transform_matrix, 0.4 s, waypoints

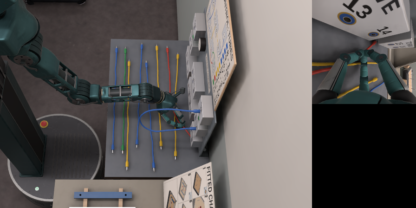R 651 -68 850, 60 -54 -59, -36 -84 40, 0, tips 0 -7 154, 5 3 154, -6 4 154. Base. Camera 426 -769 2428, 7 45 -89, 100 -3 6
matrix: 0.714 -0.359 0.601 0.651 0.032 -0.841 -0.540 -0.068 0.699 0.405 -0.589 0.850; gripper: 0.000; thumb: 0.000 -0.007 0.154; index: 0.005 0.003 0.154; middle: -0.006 0.004 0.154
base: 0.000 0.000 0.000

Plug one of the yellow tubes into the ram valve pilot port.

matrix: 0.712 -0.464 0.527 0.613 -0.061 -0.789 -0.612 -0.071 0.699 0.403 -0.590 0.865; gripper: 0.058; thumb: 0.000 0.030 0.126; index: -0.036 -0.021 0.110; middle: 0.035 -0.020 0.111
